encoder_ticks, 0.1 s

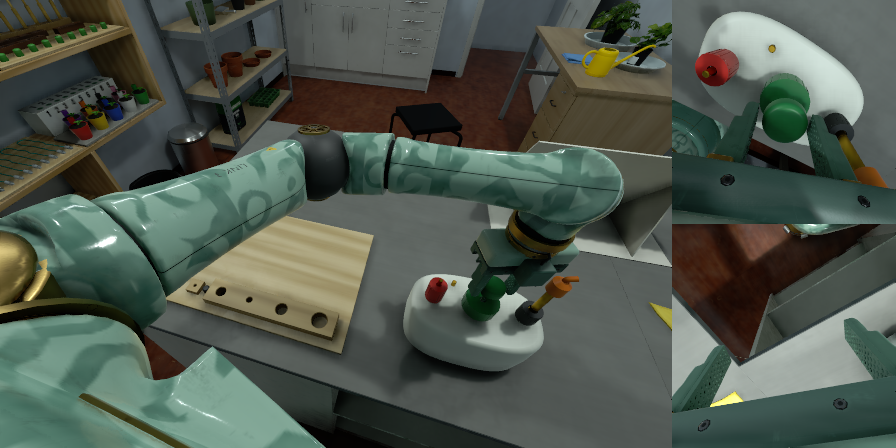R joints 87 78 -90 144 -132 104 -146, 305 -290 189, 0 0 -100, 0 100 0, 110. L joints 86 6 -82 82 115 -117 -28, 482 -25 187, 1 1 -100, 61 -79 0, 48. Torso joints 312. Base. Head 35 47. Camera 141 45 597, 56 39 -74, 57 -82 0
3040,2933,1028,3684,544,3227,384,110,3022,2112,1117,2980,3361,715,1724,48,312,0,0,2048,2445,2587

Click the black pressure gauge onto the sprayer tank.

3040,2934,1028,3684,544,3227,384,110,3027,2112,1118,2980,3369,713,1727,48,312,0,0,2048,2446,2586
